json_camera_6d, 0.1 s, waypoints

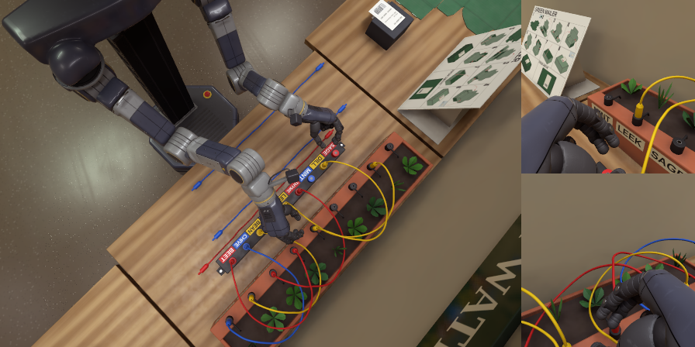R 99 138 844, 58 22 78, -1 96 -26, 22, tips 15 29 124, 24 67 126, 6 65 125, -10 40 65, -22 40 58. L 205 -95 946, 32 71 62, -93 36 6, 22, tips 15 -29 124, 23 -65 125, 7 -66 125, -10 -40 66, -21 -40 59. Base. Camera 1932, 2 -20 -98
{"right": {"position": [0.099, 0.138, 0.844], "rotation": [0.812, -0.149, -0.565, -0.007, 0.964, -0.265], "gripper": 0.022, "thumb": [0.015, 0.029, 0.124], "index": [0.024, 0.067, 0.126], "middle": [0.006, 0.065, 0.125], "ring": [-0.010, 0.040, 0.065], "little": [-0.022, 0.040, 0.058]}, "left": {"position": [0.205, -0.095, 0.946], "rotation": [0.185, 0.597, -0.780, -0.929, 0.365, 0.058], "gripper": 0.022, "thumb": [0.015, -0.029, 0.124], "index": [0.023, -0.065, 0.125], "middle": [0.007, -0.066, 0.125], "ring": [-0.010, -0.040, 0.066], "little": [-0.021, -0.040, 0.059]}, "base": [0.000, 0.000, 0.000]}

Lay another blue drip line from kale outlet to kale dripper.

{"right": {"position": [0.038, 0.142, 0.835], "rotation": [0.844, -0.302, -0.443, 0.136, 0.919, -0.369], "gripper": 0.023, "thumb": [0.015, 0.029, 0.124], "index": [0.024, 0.065, 0.126], "middle": [0.007, 0.065, 0.126], "ring": [-0.010, 0.040, 0.066], "little": [-0.022, 0.040, 0.059]}, "left": {"position": [0.230, -0.140, 0.920], "rotation": [-0.148, 0.658, -0.739, -0.937, 0.146, 0.318], "gripper": 0.023, "thumb": [0.015, -0.028, 0.124], "index": [0.024, -0.065, 0.125], "middle": [0.006, -0.066, 0.125], "ring": [-0.010, -0.041, 0.065], "little": [-0.021, -0.040, 0.058]}, "base": [0.000, 0.000, 0.000]}
